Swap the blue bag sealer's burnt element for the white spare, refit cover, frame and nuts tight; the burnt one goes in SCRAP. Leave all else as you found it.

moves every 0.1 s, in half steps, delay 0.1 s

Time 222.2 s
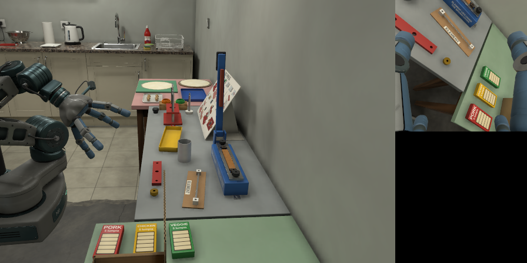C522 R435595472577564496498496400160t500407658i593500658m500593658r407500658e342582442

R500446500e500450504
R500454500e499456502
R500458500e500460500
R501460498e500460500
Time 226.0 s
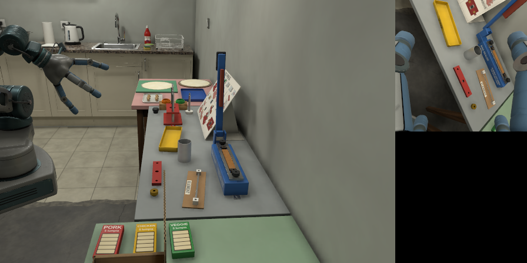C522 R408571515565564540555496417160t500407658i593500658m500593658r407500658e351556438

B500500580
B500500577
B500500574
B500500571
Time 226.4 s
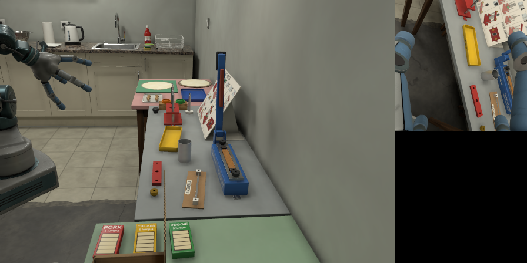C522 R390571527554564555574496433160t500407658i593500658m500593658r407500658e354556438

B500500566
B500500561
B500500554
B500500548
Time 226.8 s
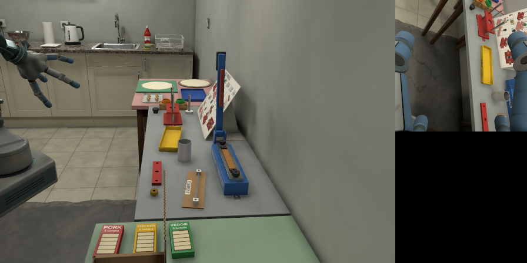C522 R374571534541564565586496449160t500407658i593500658m500593658r407500658e357556439

B500500541
B500500534
B500500526
R502500500 B500500518
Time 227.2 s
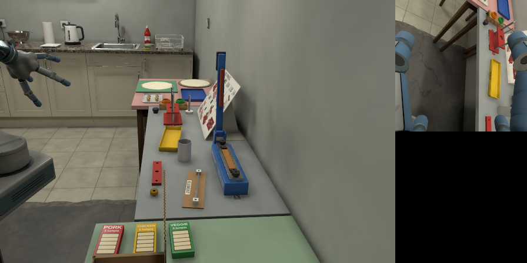C522 R363571536532564570592496461160t500407658i593500658m500593658r407500658e358556440

B500500509
B501500500
B504500491
B509500481
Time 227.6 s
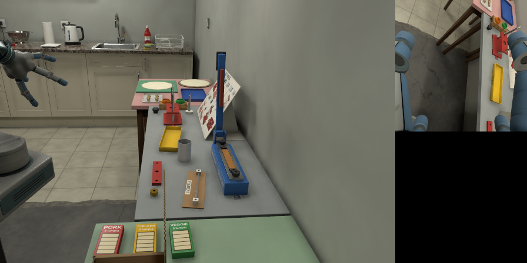C522 R360571536530564571593496464160t500407658i593500658m500593658r407500658e359556440

R502500502 B513500470
B518499460
R502500500 B522499451
B526499445
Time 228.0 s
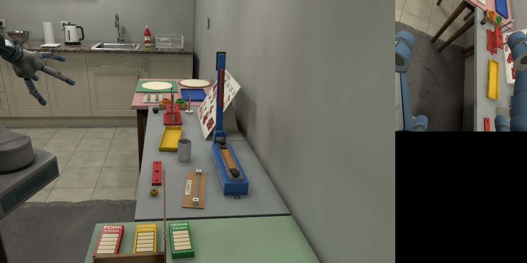C522 R368571540536564568590496457160t500407658i593500658m500593658r407500658e359556445

R502500500 B529498439
B532498432
B534498428
B535497425
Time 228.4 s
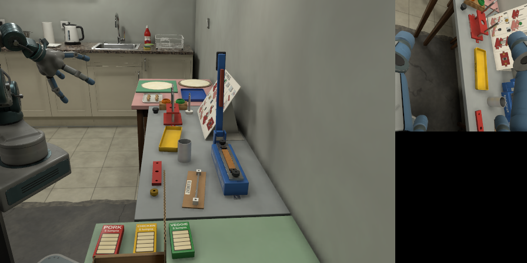C522 R389571548548564560580496440160t500407658i593500658m500593658r407500658e361556456

B536497422
R502500500 B536497423
B536497425
B535497426
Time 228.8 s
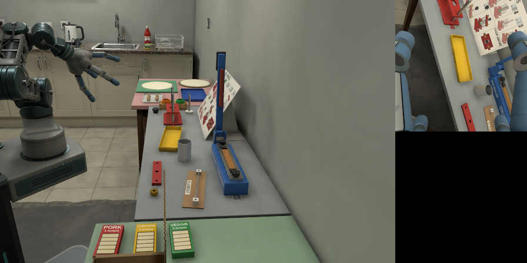C522 R416571551561564547564496423160t500407658i593500658m500593658r407500658e367556469

B534497430
B531498435
B528498442
B525498448
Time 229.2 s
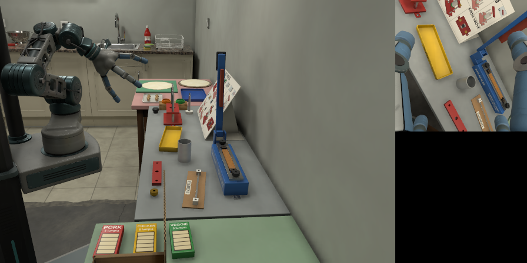C522 R441571549570564532545496411160t500407658i593500658m500593658r407500658e375556479

B522499455
B517499465
B512499473
R497500500 B508499482
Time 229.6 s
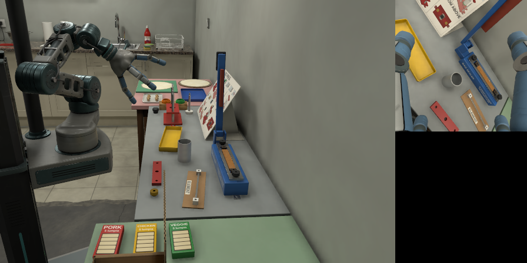C522 R457571545573564522532496405160t500407658i593500658m500593658r407500658e382556485

R498500501 B504499492
hold
hold
hold
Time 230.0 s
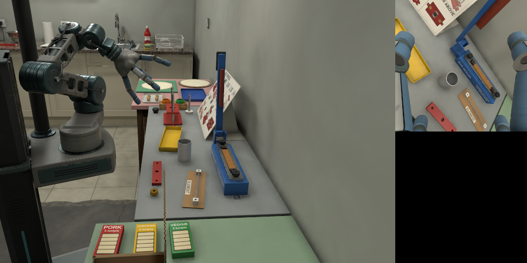C522 R460571543574564520529496404160t500407658i593500658m500593658r407500658e384556486

hold
B500500500 E494500
E474501
E444502
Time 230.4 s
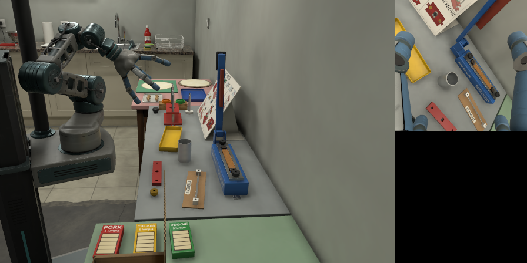C522 R460571543574564520529496404160t500407658i593500658m500593658r407500658e383556486

E411504
E383505
E364506
E358506
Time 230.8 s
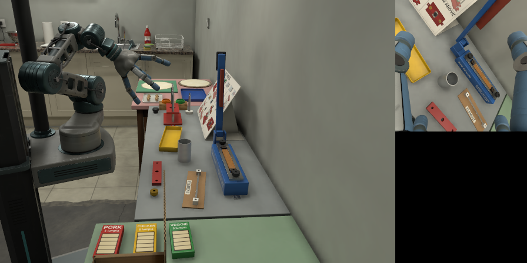C522 R460571543574564520529496404160t500407658i593500658m500593658r407500658e383556486

E364506
E383505
E413504
E448502
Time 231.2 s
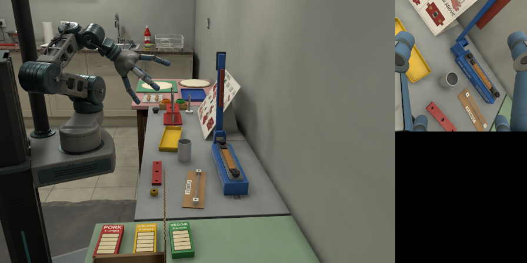C522 R460571543574564520529496404160t500407658i593500658m500593658r407500658e383556486

hold
hold
hold
hold
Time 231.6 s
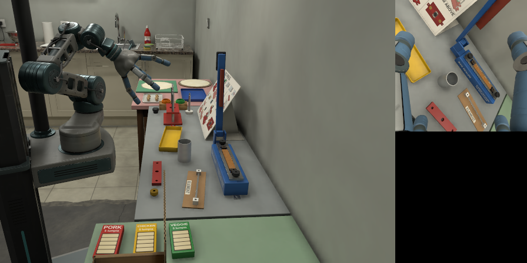C522 R460571543574564520529496404160t500407658i593500658m500593658r407500658e383556486

hold
hold
R517498479508510506500t500506500i494500500m500494500r506500500e489508512
R537498456516524512500t500512500i488500500m500488500r512500500e482514524
R556498434523536516500t500511500i489500500m500489500r511500500e503508524
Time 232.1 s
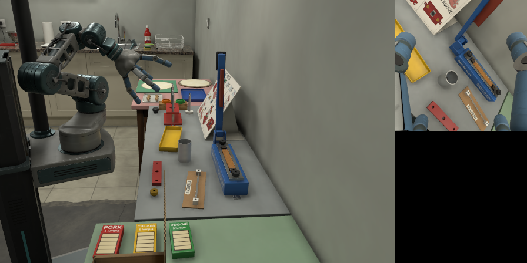C522 R462571540573566518524500403160t500410658i590500658m500590658r410500658e383557487

R567496421528544519500t500511499i489500499m500489499r511500499e536494510
R573494413533548520500t500511500i489500500m500490500r511500500e548482499
R576496408531552520500t500511500i489500500m500489500r511500500e555470480
R575498406528554517500t500512500i489500500m500489500r512500500e557460465
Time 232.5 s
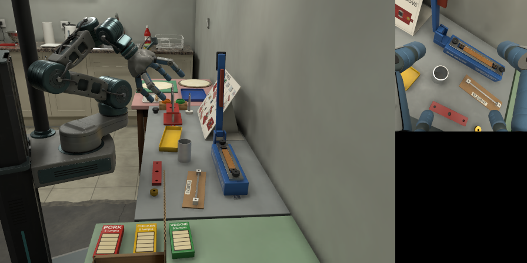C522 R477570524568573510490523403131t500426658i575500658m500576658r425500658e388556490

R575500406527556515500t500512500i489500500m500489500r511500500e560452448
R572506415523550514500t500512500i489500500m500489500r511500500e555446439
R565514436514536513500t500512500i489500500m500489500r511500500e546444435
R559520450510524512500t500512500i489500500m500489500r511500500e539438433
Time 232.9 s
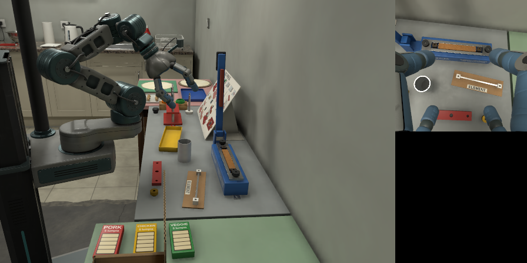C522 R492571505559580500452536420103t500441658i563500658m500563658r438500658e401545479

R554524458508520512500t500512500i488500500m500489500r512500500e528426444
R557532461506516515500t500512500i488500500m500488500r512500500e513412486
R558542469505510517500t500512500i488500500m500488500r512500500e514416534
R561550472505508519500t500513500i487500500m500487500r513500500e537434558
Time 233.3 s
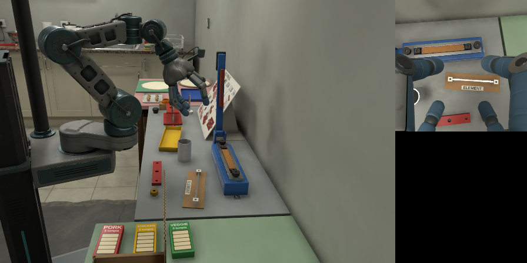C522 R504577496549587496437532429074t500456658i549500658m500550658r451500658e408529470

R572558469507506523500t500513500i487500500m500487500r513500500e581444558
R588572465506504527500t500511500i487500500m500487500r513500500
R597584462505502532500t500506500i487500500m500487500r513500500
R599586461505502532500t500506498i491500497m500491497r509500497
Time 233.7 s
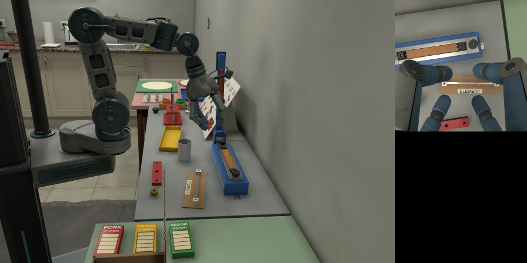C522 R519591489530595497429521433044t500471658i534500658m500534658r467500658e425516482

R597584462504502530500t500502500i497500500m500497500r503500500
R592580464502502530500t500506498i491500497m500491497r509500497
R577568472501502525500t500512495i481500492m500481492r519500492
R559550479501502516500t500498501i500500501m500499501r500500501
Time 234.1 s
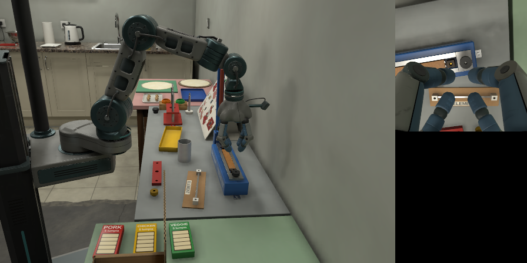C522 R538609481506600500424504435029t500477656i524500656m500525656r476500656e462520484

R532528489500500508500
R513512496t500492503
hold
hold
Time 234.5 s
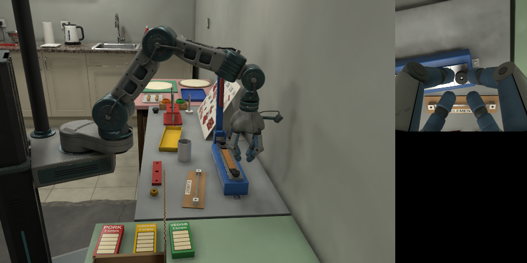C522 R544614479500600500424500435032t500474658i526500657m500525657r475500657e476527484

R488514501
R478530502
R475544501500502500500
R482554501
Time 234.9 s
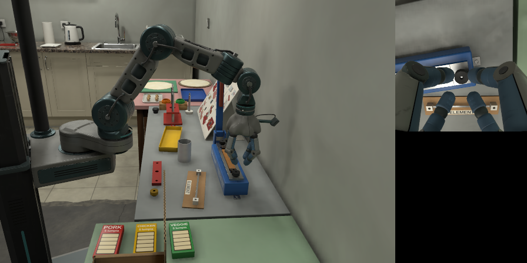C522 R541618480500600500424500435033t500474657i526500658m500526658r474500658e474526484

R490554501
R496542501
R498526501
R500514500
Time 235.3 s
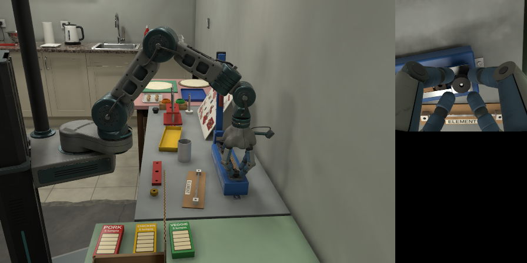C522 R539628480500600500424500436033t500474657i526500658m500526658r474500658e476527483

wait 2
R500500500
hold
R500500500500498500500t500505500i495500500m500495500r505500500
R500500500500494500500
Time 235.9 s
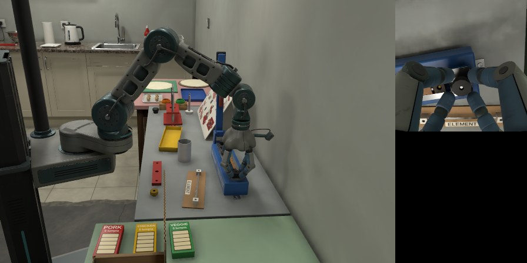C522 R539630480500600500424500435033t500474657i526500658m500526658r474500658e477528483

R500500500500484500500t500505500i494500500m500494500r506500500
R500500500500458500500t500505500i494500500m500499500r506500500
R500500500500430500500t500501500i498500499m500498499r502500499e496504487
R500500500500408500500t500505497i491500495m500490495r509500495
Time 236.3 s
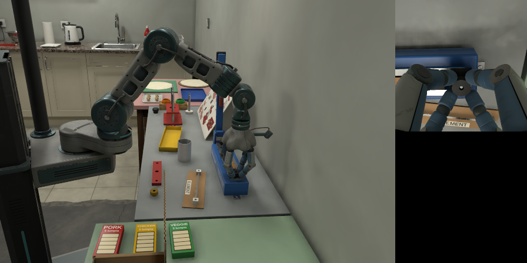C522 R539629480500600500440500420024t500479658i522500659m500523658r479500659e477528483

R499500498500394500500t500509495i484500491m500481491r516500491
R500500500500388500500t500513493i479500489m500478489r521500489
R500498500500386500500i481500490m500480490
R500498500500386500500
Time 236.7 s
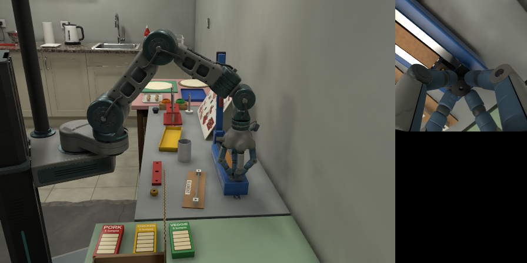C522 R539630480500600500514500401022t500480657i520500657m500520657r479500657e476529481

R500498500500388500500
R500498500500388500500e494510487
R500498500500386500500
R500498500500386500500
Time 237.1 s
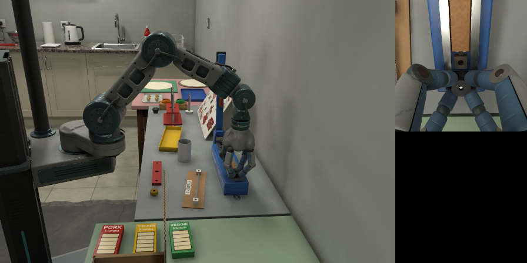C522 R539630480500600500583500444022t500480657i520500657m500520657r479500657e475530479

R500498500501388502500
R500498500501388502500
R500498500500386500500
R500498500500386500500
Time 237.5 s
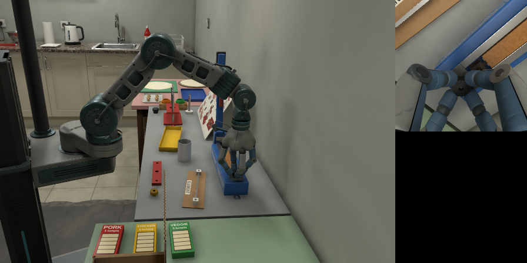C522 R539630479500600500597500525022t500480657i520500657m500520657r479500657e475531478

R500498500500388500500
R500498500500388500500e496508493
R500498500500386500500
R500498500500386500500
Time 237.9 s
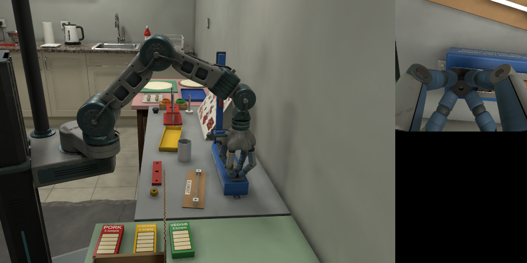C522 R539630479500600500546500589022t500480657i520500657m500521657r479500657e474532477

R501498502500388500500
R500498500500388500500
R500498500500388500500
R501498502500386500500e495508495
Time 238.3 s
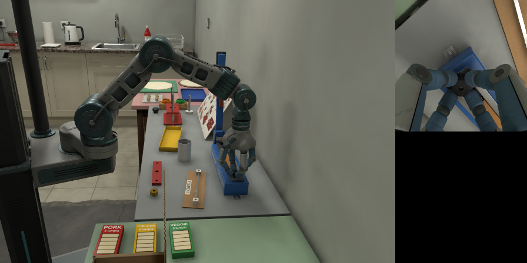C522 R539630479500600500465500594022t500480657i520500657m500521657r479500657e474533476

R501498502500386500500
R500498500499386498500
R500498500499396498500
R500498500500434500500
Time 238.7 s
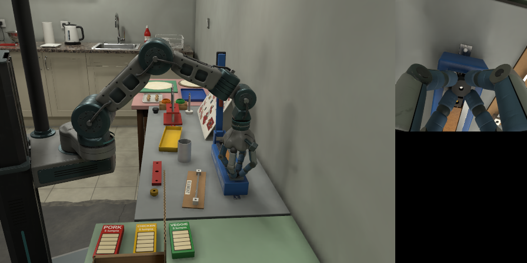C522 R539630479500600500407500537022t500480657i520500657m500521657r480500657e473535475

R500498500500476500500
hold
hold
R500498500500500500500
Rt500509496i486500493m499485493r515500492
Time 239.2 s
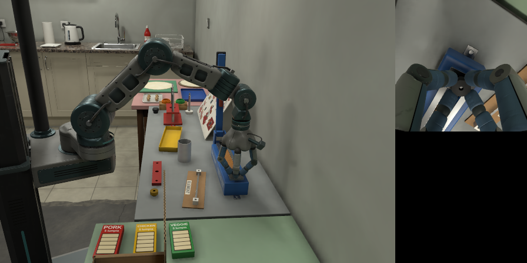C522 R539630479500600500402500518022t500480657i520500657m500521657r479500657e473535475

R500494500500506500500t500503499i495500498m500495498r505500498
R501490502500518500500t500499500i501500500m500501500r499500500
R501490502500544500500t500497500i503500500m500503500r497500500
R498492501500570500500
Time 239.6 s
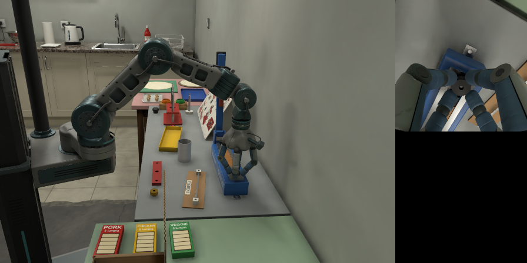C522 R539629480500600500404500528025t500478657i522500658m500523658r478500658e473535475

R498496501500590500500i501500499m500501499e498500499
R500500500500604500500t500499500i501500500m500502500r498500500
R499500498500610500500t500499500i501500500
R500500500500612500500t500499500i501500500
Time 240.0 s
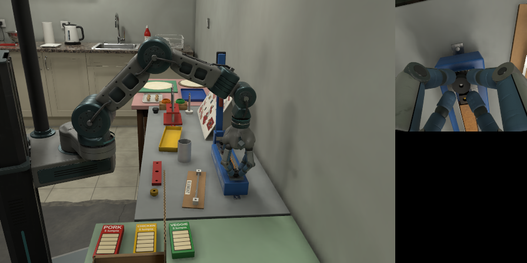C522 R539628479500600500444500583029t500476657i524500657m500525657r476500658e473534475

R500500500500612500500t500499500r499500500
R500500500500612500500i501500500
R501500502500612500500
R500502500501612502500e502500501
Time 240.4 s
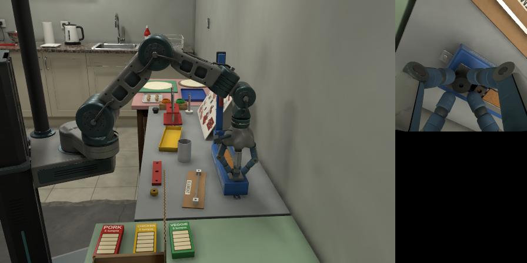C522 R539628479501600500523500597031t500475657i525500657m500525658r475500658e474532476

R500500500501612502500
R499500498500610500500
R500500500500610500500
R498500501500612500500
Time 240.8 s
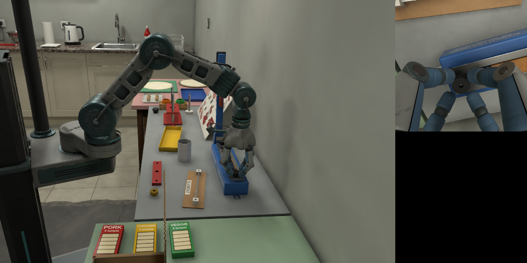C522 R539628479500600500587500549031t500475657i525500657m500525658r474500658e474532477

R500498500500612500500
R500500500500612500500e500498500
R500500500500612500500
R499500498500612500500
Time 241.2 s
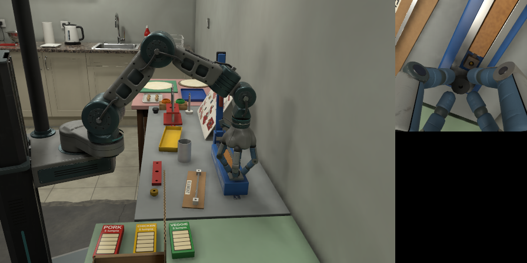C522 R539628480500600500595500468031t500475657i525500657m500525658r474500658e475530478

R501500502500610500500
R501500502500610500500
R500498500499612498500
R500500500500612500500
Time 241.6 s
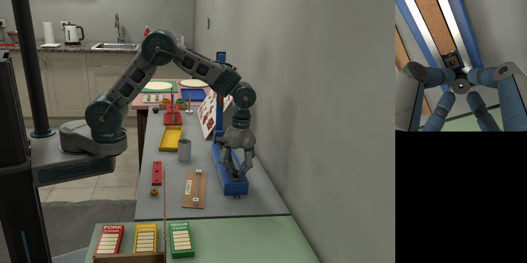C522 R539628479500600500540500408031t500475657i525500657m500525658r474500658e476529480

R500500500500612500500e501498504
R500500500500612500500
R499498498500612500500
R501500502500610500500
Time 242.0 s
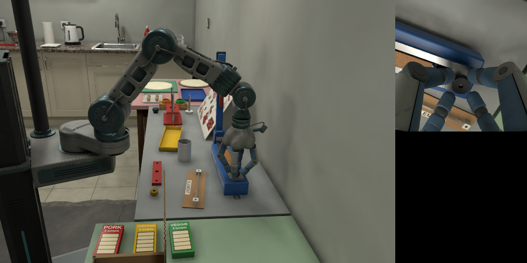C522 R539628479500600500459500409031t500475657i525500657m500525658r474500658e476528481

R501500502500610500500
R498500501500606500500
R500504500500576500500e501500502
R500506500498544501500
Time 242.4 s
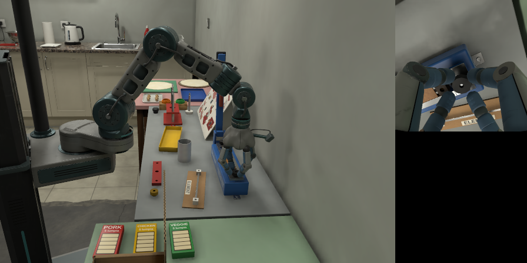C522 R539628480500600500407500464031t500475657i525500657m500525658r474500658e477527484

R499504498500518500500
hold
R500500500500500500500
hold
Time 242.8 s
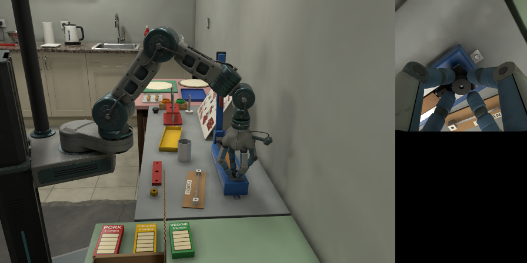C522 R539629480500600500403500476031t500475657i525500657m500525658r474500658e477527484

Rt500504500i496500500m500495500r505500500
R500500500500492500500
R500500500500482500500t500504500i496500500m500495500r505500500
R500500500500458500500t500499500i501500500m500499500r505500500
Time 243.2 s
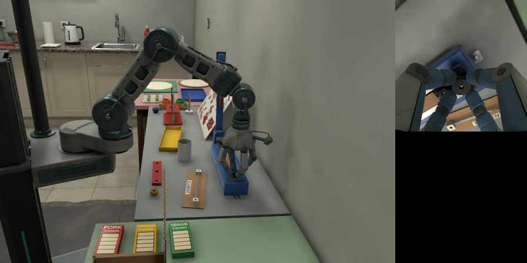C522 R539629480500600500404500473025t500478657i523500657m500522658r478500658e477528484

R500500500500432500500t500502499i496500498m500495498r504500498
R500500500500408500500t500506497i490500495m500489494r509500495
R499500498500394500500t500510496i484500493m500484492r515500492
R502498499500388500500m500484492
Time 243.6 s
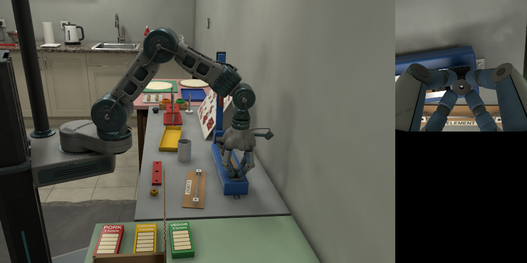C522 R539629480500600500433500426023t500479657i522500657m500521657r480500657e477528483

R502498499500386500500e494506487
R500498500500386500500
R500498500502386499500
R502498499502386499500
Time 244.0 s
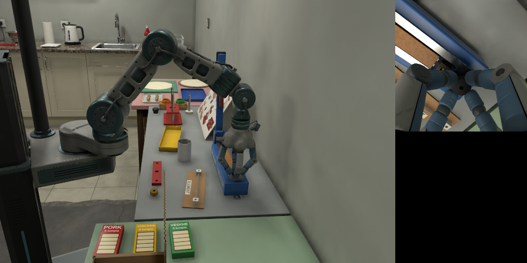C522 R539629480500600500510500401022t500480657i521500657m500521657r480500657e476529481

R502498499500386500500
R501498502500386500500
R501498502500386500500
R501498502500386500500e495508491
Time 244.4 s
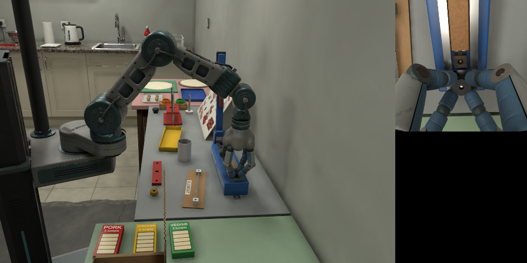C522 R539629479500600500581500442022t500480657i521500657m500521657r480500657e476530479

R501498502500386500500
R501498502500386500500
R501498502500386500500
R501498502500386500500
